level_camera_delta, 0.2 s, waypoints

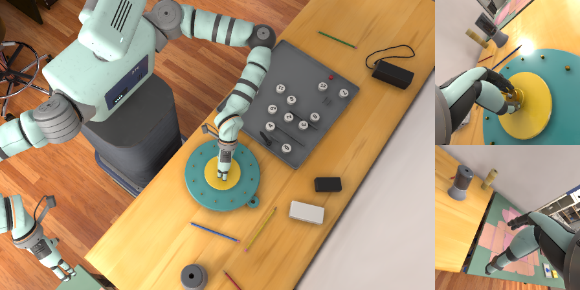R -387 936 83, 1 100 0, 54 0 -84, 81, tips 13 -10 103, 18 89 104, 3 90 105. L 25 1140 387, 0 100 0, 4 0 100, 25, tips 13 -19 104, 20 -57 106, 5 -57 105. Base. Camera 1198, 1 92 39, 100 -1 0

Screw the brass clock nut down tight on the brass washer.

R500500500 L500500500500493500495t500493499i499502499m500501499 B500500500
